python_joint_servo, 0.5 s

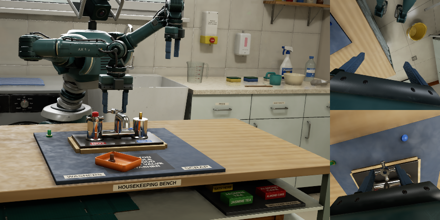R joints 5 99 0 107 101 -92 67, 359 -469 113, 0 0 -100, 77 64 0, 57. L joints 126 10 -95 80 -56 98 -110, 417 -9 277, 0 0 -100, 0 100 0, 110. Torso joints 340. Base. Camera 1015 -1974 458, -29 93 -20, 95 31 6
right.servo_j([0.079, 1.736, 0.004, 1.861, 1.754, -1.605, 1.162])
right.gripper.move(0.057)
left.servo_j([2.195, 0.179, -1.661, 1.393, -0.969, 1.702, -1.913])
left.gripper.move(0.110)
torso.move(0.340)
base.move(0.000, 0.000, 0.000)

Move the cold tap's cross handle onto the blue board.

right.servo_j([0.359, 1.871, -0.543, 2.042, 1.754, -1.305, 1.190])
right.gripper.move(0.048)
left.servo_j([2.195, 0.179, -1.662, 1.395, -0.970, 1.701, -1.913])
